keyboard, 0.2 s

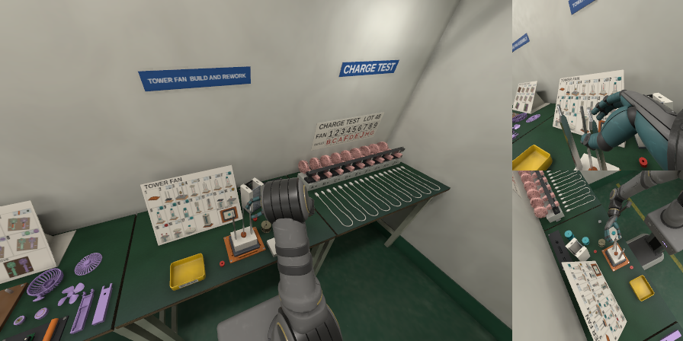R -20 555 458, -81 50 -31, -43 -15 89, 35, tips 13 16 104, 20 63 105, 6 63 105. Base. Camera 776, 0 60 80, 100 0 0

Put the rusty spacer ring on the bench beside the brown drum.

> f47 x1
